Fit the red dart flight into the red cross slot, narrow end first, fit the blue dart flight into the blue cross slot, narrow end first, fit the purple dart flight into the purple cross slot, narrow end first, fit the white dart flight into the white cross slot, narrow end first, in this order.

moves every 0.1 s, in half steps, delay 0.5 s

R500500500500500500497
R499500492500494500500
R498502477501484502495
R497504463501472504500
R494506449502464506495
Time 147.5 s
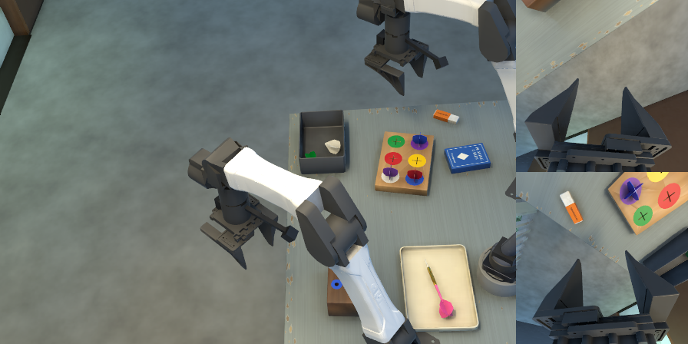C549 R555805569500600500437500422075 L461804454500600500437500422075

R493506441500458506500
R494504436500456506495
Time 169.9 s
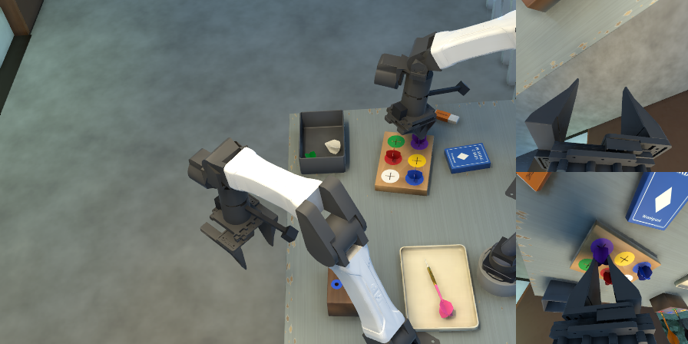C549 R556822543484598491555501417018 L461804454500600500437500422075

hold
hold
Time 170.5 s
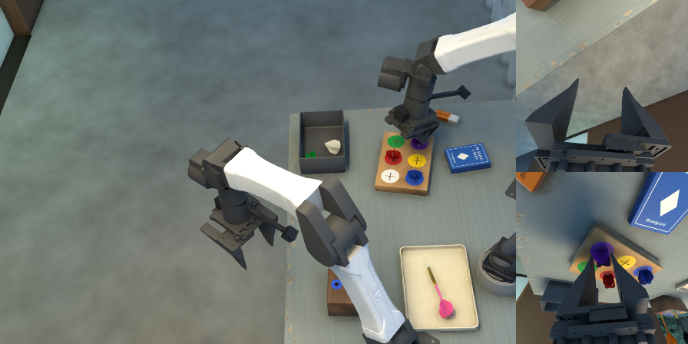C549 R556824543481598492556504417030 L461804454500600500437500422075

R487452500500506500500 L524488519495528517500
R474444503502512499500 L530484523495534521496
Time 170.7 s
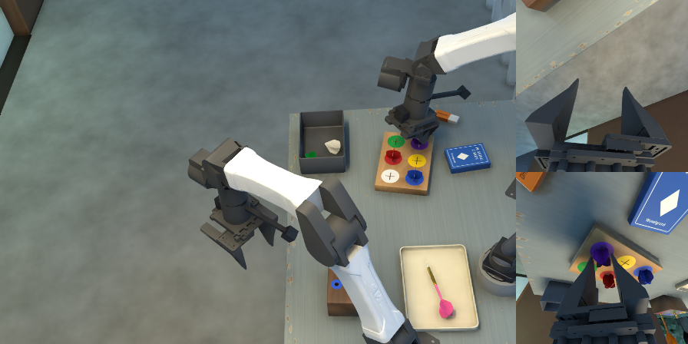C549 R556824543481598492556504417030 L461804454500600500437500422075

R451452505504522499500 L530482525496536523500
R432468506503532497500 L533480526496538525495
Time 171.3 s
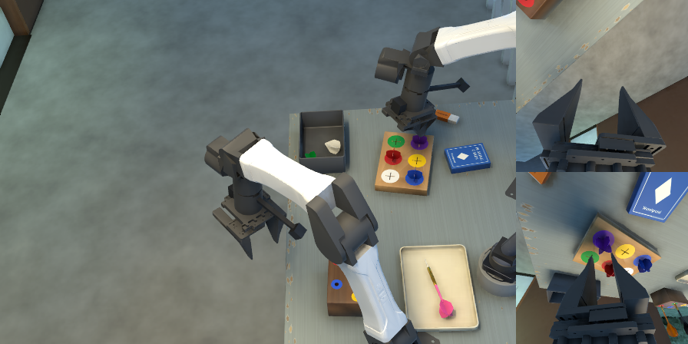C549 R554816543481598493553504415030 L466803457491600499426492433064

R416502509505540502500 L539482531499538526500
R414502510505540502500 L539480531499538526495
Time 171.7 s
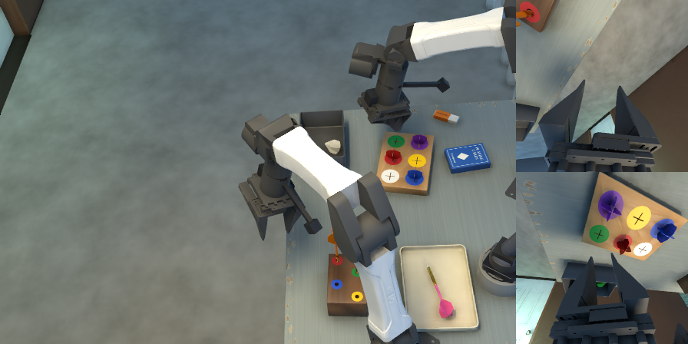C549 R537812545481598501530507405033 L473799463473596502413477456055

R415504507504540505500 L542478534501536527500
R420508508504538505500 L542478534503536526495
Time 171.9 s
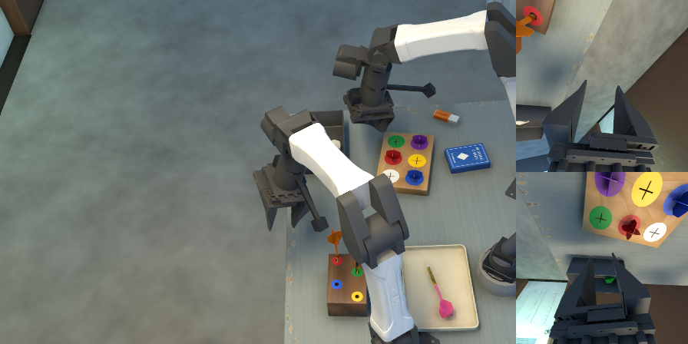C549 R529812545481598505518508402033 L476797466467594505411470466050

R441516507503528501500 L543478536503536526500
R466522506501518497500 L541476536503534526497
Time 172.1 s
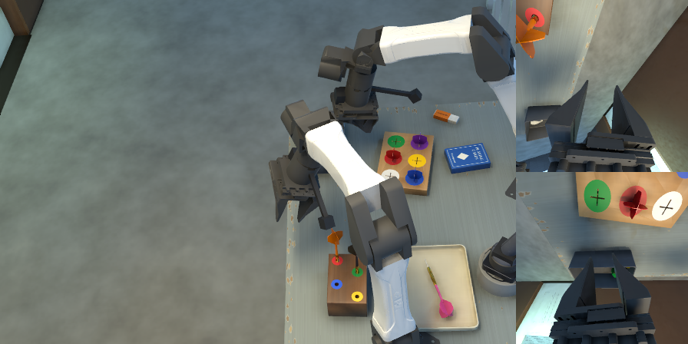C549 R521812546480598509505510401033 L480795469460591509410462478045

R486518503 L536480534504530524500
L529484528505524519500
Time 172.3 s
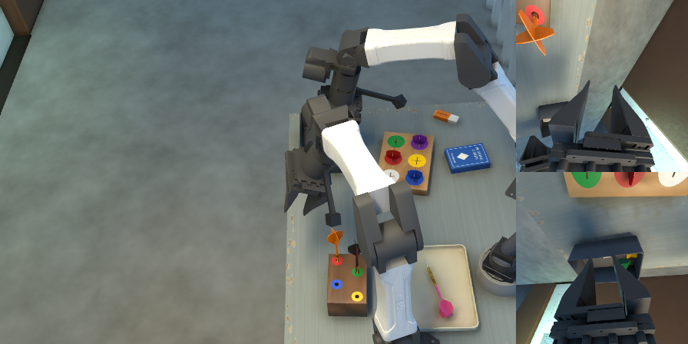C549 R513812547480597513492511401033 L484793472453587515412455488040

L517490517503516514500
hold
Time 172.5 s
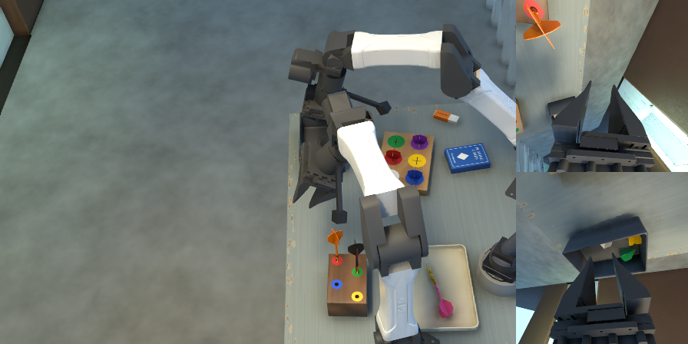C549 R505813548480597517480512403033 L488791475448583522415447497035

L501498502501502502500
hold
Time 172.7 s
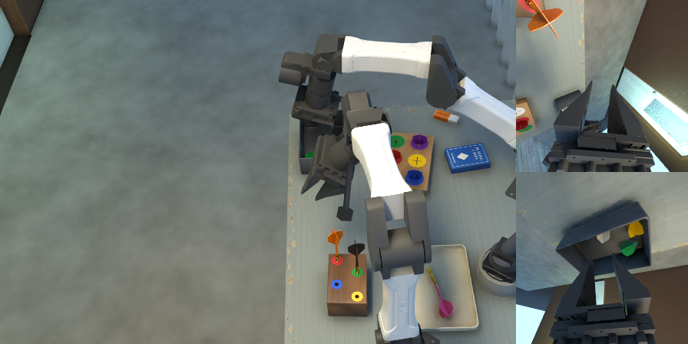C549 R502815548482597518475513404033 L492789479444578528420440506032

R502504499
R501514497499500496500
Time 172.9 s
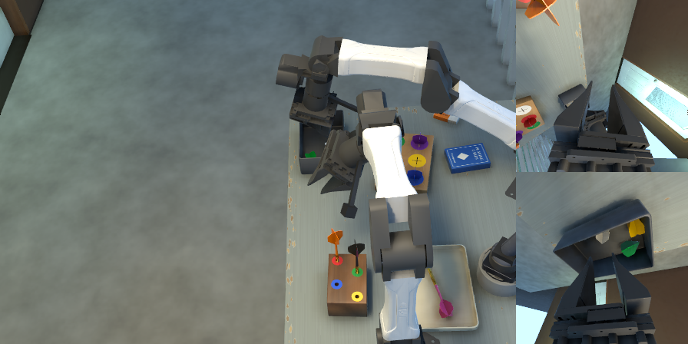C549 R502816548482597518475513404033 L495788481442574534424436510032

R503524497500500494500
R503540497499502492500
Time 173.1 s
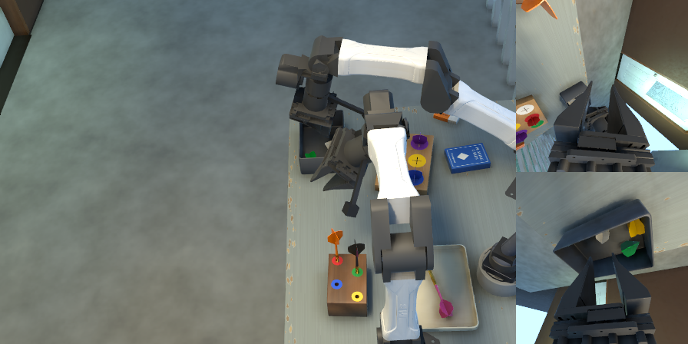C549 R502816548482597518475513404033 L495788482441573535425435512032

R506552498498502490500
R506552498497500492500
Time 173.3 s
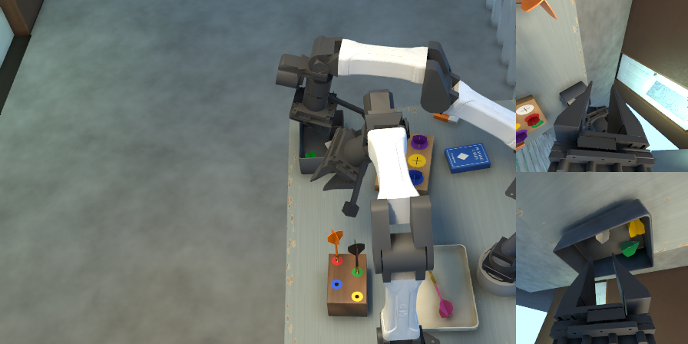C549 R502816548482597518475513404033 L495788482441573535425435512032

R506540498498500494500
R503524497
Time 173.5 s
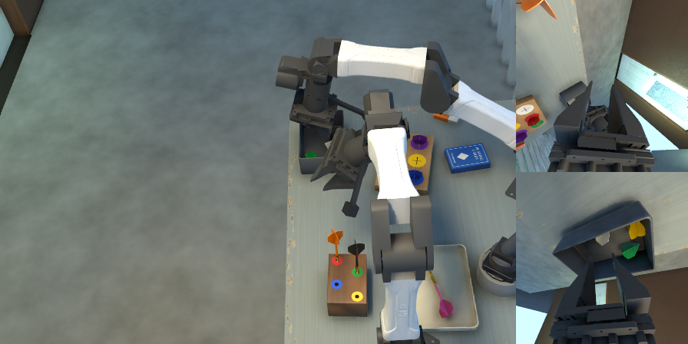C549 R502818548484597517475513404033 L495788482441573535425435512032

hold
hold
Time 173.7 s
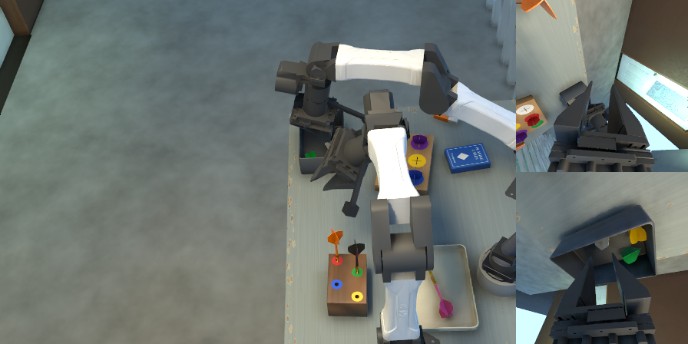C549 R503822548487598517475513404033 L495788482441573535425435512032

hold
R503502501500496500497
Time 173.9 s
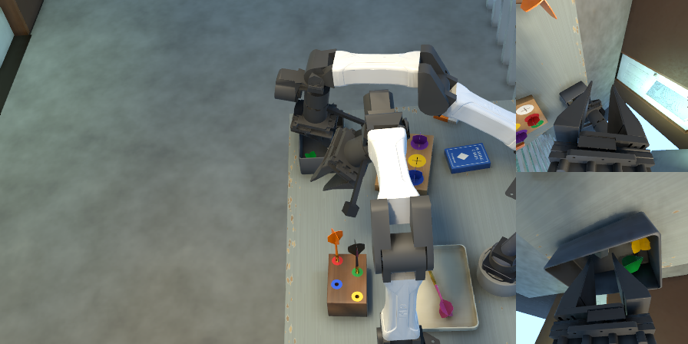C549 R504827548489598516475513404033 L495788482441573535425435512032

R505502502500492500500
R504502501500494500497
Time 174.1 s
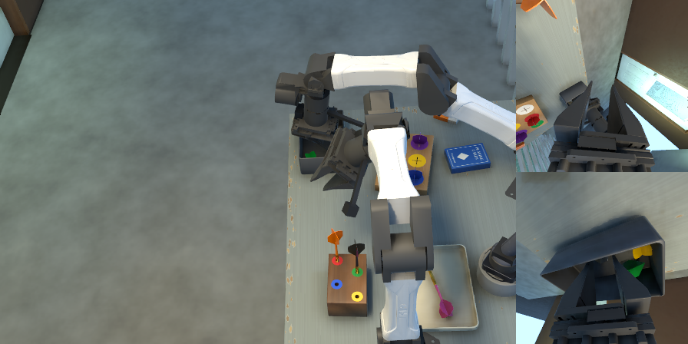C549 R504827548489598516475513404033 L495788482441573535425435512032

hold
R500500500500498500497
hold
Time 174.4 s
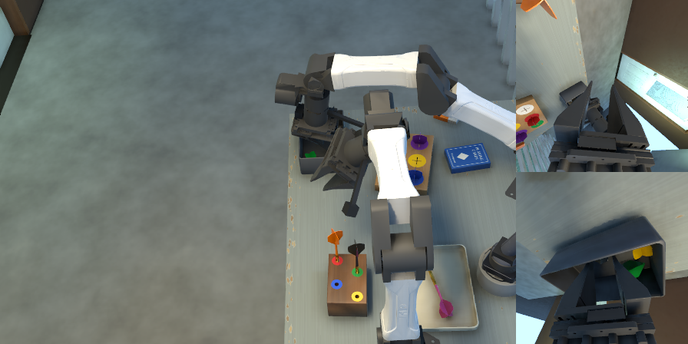C549 R504828548489598516475513404033 L495788482441573535425435512032

R498498501500500500497
hold
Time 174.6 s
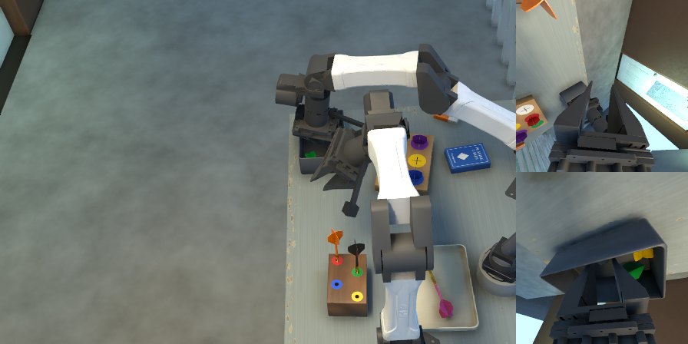C549 R504828548489598516478513403027 L495788481441573535425435512032

hold
hold
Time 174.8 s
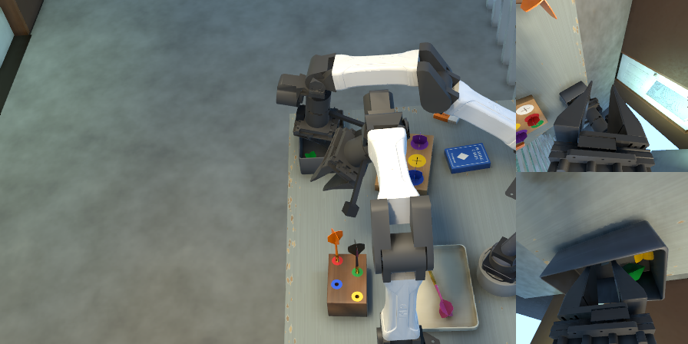C549 R505828548489598516478513403026 L495788482441573535425435512032

hold
R500484500501500504500 L509504507501510504500
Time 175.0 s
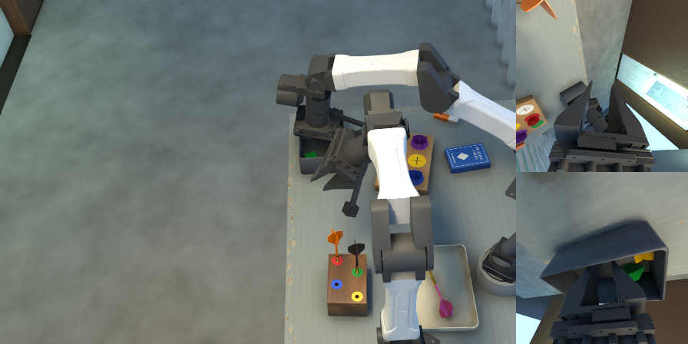C549 R505828548489598516479513403026 L495788482441573535425435512032

R497466499503500508500 L519508517501520508500
R494442500504500511500 L528512526502528512500
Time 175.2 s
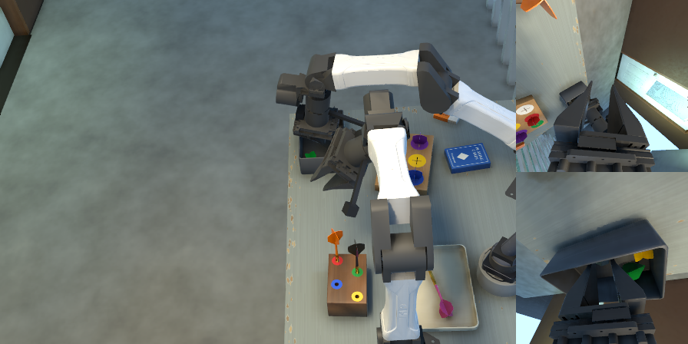C549 R504828548489598516478513403026 L495788482441573535425435512032

R491426499503500514500 L537514531504534516500
R496416489498504518500 L540516534504538518500
R506416476493510517500 L541518536503540520500
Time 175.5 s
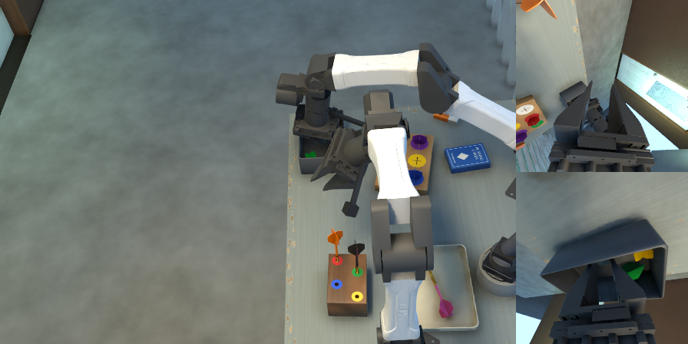C549 R504827548489598516478514403026 L496788482442573536426434513032

R520432461483518512500 L541518536504538522500
R532454448475522507500 L543518536506536523500
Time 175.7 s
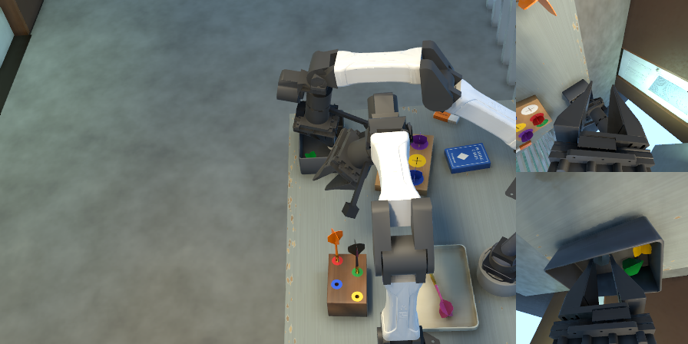C549 R504822548485597517478514403026 L498789484442571541430432519032

R538472440469524503500 L543516536506536523500
R540482439468526499500 L543516536506536523500
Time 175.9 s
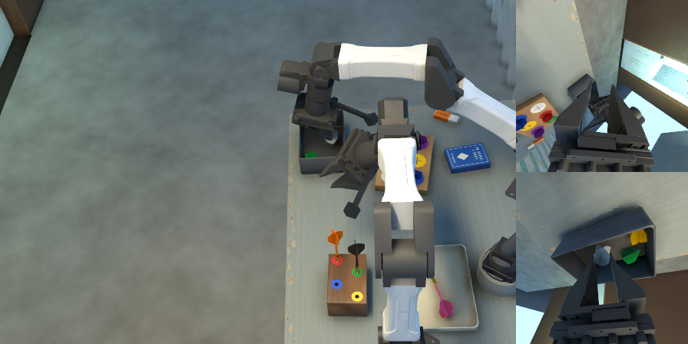C549 R503815548480596517477513404026 L502791487444567549436428526032

R540486439469528496500 L543516536507536525500
R540486441469528496500 L543514536508534527500
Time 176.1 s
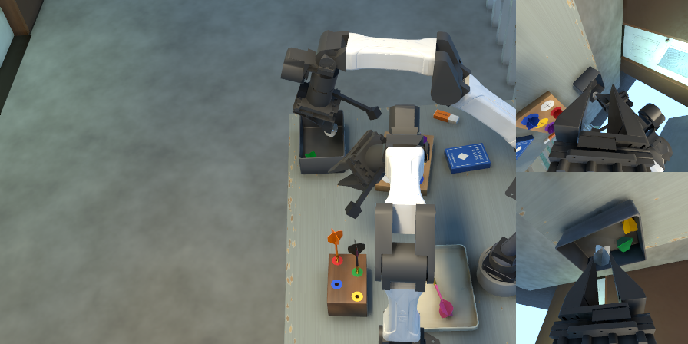C549 R504808544476596515471507404026 L506793491447563557445423533032

R540488441470526494500 L543516536508534527500
R538490440470526494500 L545518535510532528500
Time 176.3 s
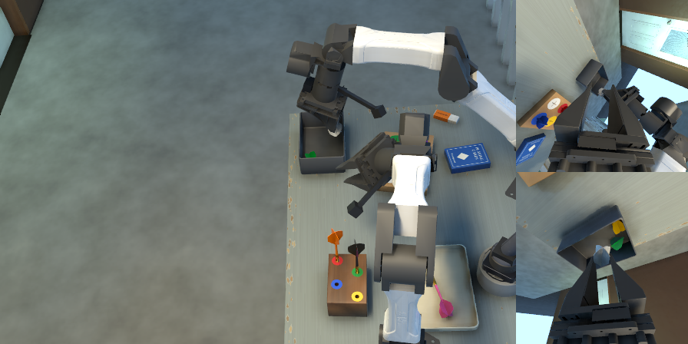C549 R507806540476597509466500406026 L509794493448559562452420536032

R534492447475524494500 L547518536510532528500
R527494458479520495500 L545516537510530528500
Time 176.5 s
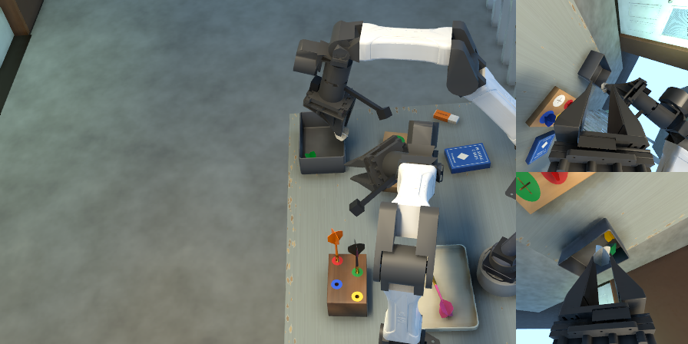C549 R511804533477597499456489411026 L514796497453552571466415540032

R518496474 L542514534510526526500
L533514526508520523500
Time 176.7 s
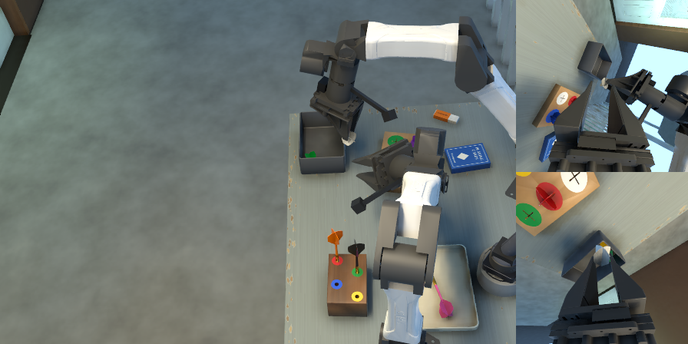C549 R515803528478597491448481417026 L518797501457547577478412541032

R501498497498502501500 L521510516505512513500
L509504507502506506500
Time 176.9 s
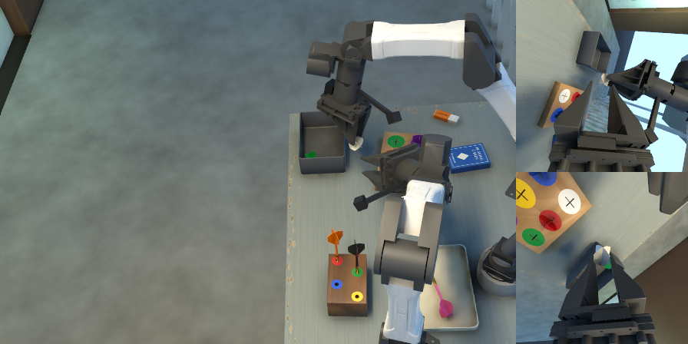C549 R518802524479597486443476421026 L521799503460542582487409540032

hold
hold
